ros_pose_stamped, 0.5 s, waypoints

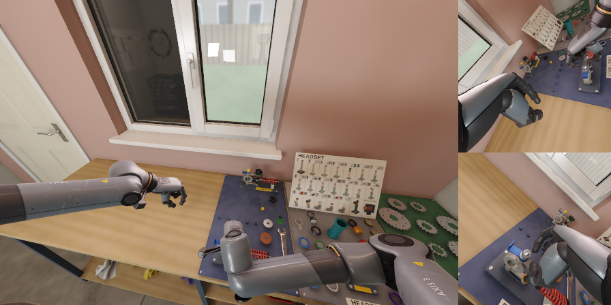R 412 49 115, 1 1 -100, 99 10 1, 10, tips 18 28 108, 25 64 109, 6 44 75, -13 41 66. L 469 263 233, 1 -1 -100, -73 68 -1, 3, tips 17 -32 123, 25 -60 125, 6 -44 75, -13 -40 66. Base. Camera 136 9 729, 81 12 -58, 15 -99 0
right_pose: {position: {x: 0.4122, y: 0.0493, z: 0.1146}, orientation: {x: -0.670, y: -0.742, z: -0.008, w: 0.000}}
right_gripper: {position: 0.0096}
right_thumb: {thumb_x: 0.0177, thumb_y: 0.0276, thumb_z: 0.1078}
right_index: {index_x: 0.0255, index_y: 0.0638, index_z: 0.1090}
right_middle: {middle_x: 0.0056, middle_y: 0.0436, middle_z: 0.0748}
right_ring: {ring_x: -0.0131, ring_y: 0.0406, ring_z: 0.0663}
left_pose: {position: {x: 0.4685, y: 0.2634, z: 0.2329}, orientation: {x: -0.398, y: 0.917, z: -0.004, w: 0.001}}
left_gripper: {position: 0.0032}
left_thumb: {thumb_x: 0.0170, thumb_y: -0.0324, thumb_z: 0.1232}
left_index: {index_x: 0.0247, index_y: -0.0602, index_z: 0.1246}
left_middle: {middle_x: 0.0056, middle_y: -0.0439, middle_z: 0.0746}
left_ring: {ring_x: -0.0131, ring_y: -0.0400, ring_z: 0.0664}
base: {forward: 0.0000, left: 0.0000, turn_left: 0.000}

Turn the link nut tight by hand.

right_pose: {position: {x: 0.4140, y: 0.0778, z: 0.1139}, orientation: {x: -0.669, y: -0.743, z: -0.006, w: -0.001}}
right_gripper: {position: 0.0098}
right_thumb: {thumb_x: 0.0176, thumb_y: 0.0278, thumb_z: 0.1077}
right_index: {index_x: 0.0255, index_y: 0.0644, index_z: 0.1085}
right_middle: {middle_x: 0.0056, middle_y: 0.0435, middle_z: 0.0747}
right_ring: {ring_x: -0.0134, ring_y: 0.0406, ring_z: 0.0658}
left_pose: {position: {x: 0.4689, y: 0.2677, z: 0.2316}, orientation: {x: -0.399, y: 0.917, z: -0.005, w: 0.000}}
left_gripper: {position: 0.0037}
left_thumb: {thumb_x: 0.0171, thumb_y: -0.0328, thumb_z: 0.1234}
left_index: {index_x: 0.0251, index_y: -0.0602, index_z: 0.1247}
left_middle: {middle_x: 0.0056, middle_y: -0.0439, middle_z: 0.0747}
left_ring: {ring_x: -0.0132, ring_y: -0.0402, ring_z: 0.0661}
